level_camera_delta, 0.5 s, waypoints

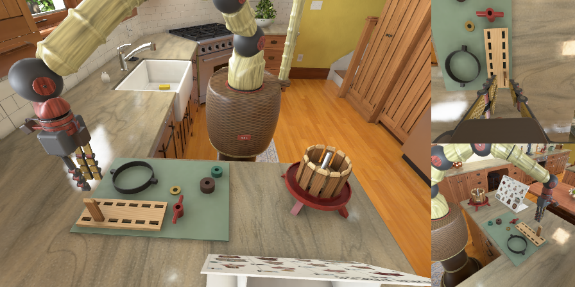R -340 445 406, 1 100 0, -5 0 -100, 28. Base. Camera 653, 1 62 79, 100 -1 0

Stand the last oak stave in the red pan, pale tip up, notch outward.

R475540494500501501500 B499500500
